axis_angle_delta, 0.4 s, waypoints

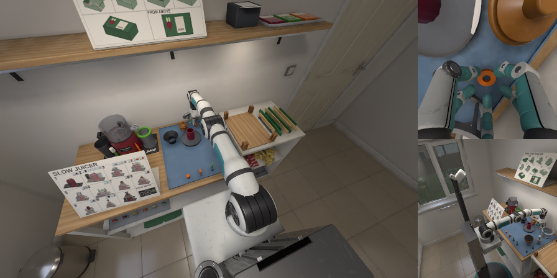R 813 -17 41, 0 1 -100, 87 -50 0, 45, tips 0 -31 146, 29 -10 146, 18 25 147, -17 24 147, -28 -9 146. Base. Head -20 52. Camera 16 161 857, 58 -21 -79, -34 -94 0

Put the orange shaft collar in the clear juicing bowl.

position: -0.1 -0.1 -1.6; rotation: -0.66 -0.75 0.09 0.3; thumb: 0.0 0.0 0.0; index: 0.0 0.0 0.0; middle: 0.0 0.0 0.0; ring: 0.0 0.0 0.0; little: 0.0 0.0 0.0
base: 0.0 0.0 0.0
